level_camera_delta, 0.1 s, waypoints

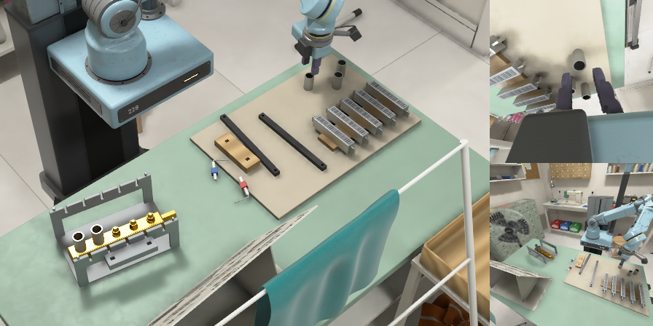R 199 1284 1419, 0 100 0, -49 0 87, 30. Camera 1369, 2 75 66, 100 -3 0

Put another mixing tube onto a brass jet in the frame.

R500523500500501500500
